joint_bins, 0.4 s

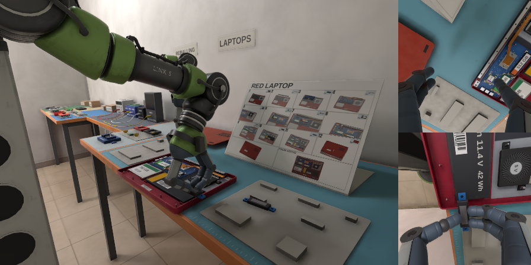R joints 1 -24 97 -3 -112 -3, 206 -233 840, 1 -3 -100, 100 4 1, 9, tips 0 -13 129, 12 13 130, -12 13 130. L joints -20 2 86 30 -110 50, 410 43 910, 9 -5 -99, -89 -45 -6, 109, tips 0 64 145, 12 -63 146, -12 -62 147. Torso joints 816. Base. Camera -71 -600 1089, 62 75 -24, 76 -65 -5

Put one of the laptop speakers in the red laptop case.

89 121 124 158 141 166 0 128 128 128 128 128 128 128 128 128 169 149 114 129 120 124 221 128 128 128 128 128 128 128 128 128 128 128 128 128
